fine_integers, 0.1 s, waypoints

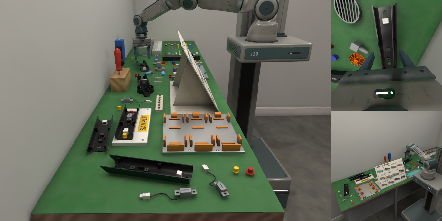R -233 -636 60, 0 0 -100, 18 -98 0, 72. Base. Camera 1483 -544 446, -91 3 -40, 4 100 -1
-23259,-63567,5959,-31244,-2895,7,7200,0,0,0

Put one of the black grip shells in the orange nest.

-23129,-63828,5632,-31296,-2902,71,7200,33,0,0
